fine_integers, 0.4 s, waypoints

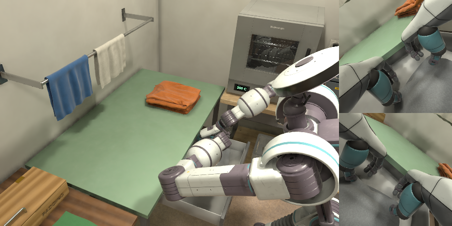R 526 -391 728, 0 0 -100, 97 25 1, 31, tips 22 32 153, 29 83 154, 6 83 154. L 506 -250 727, -3 0 -100, -100 9 3, 32, tips 22 -32 153, 30 -84 154, 6 -84 154. Base. Camera 171 953 1938, 34 -75 -57, -91 -42 1
52559,-39112,72809,19274,24805,97,3060,2161,3205,15272,2946,8349,15433,592,8262,15419,50565,-24958,72685,21038,-23097,-319,3198,2166,-3189,15310,3000,-8415,15423,590,-8439,15417,0,0,0

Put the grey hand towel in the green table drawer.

51857,-39122,78758,19272,24801,104,3153,2133,3120,15332,2942,8340,15435,596,8462,15419,50385,-24303,79071,21027,-23079,-397,3194,2161,-3205,15310,2973,-8458,15409,599,-8440,15413,-14,-7,1
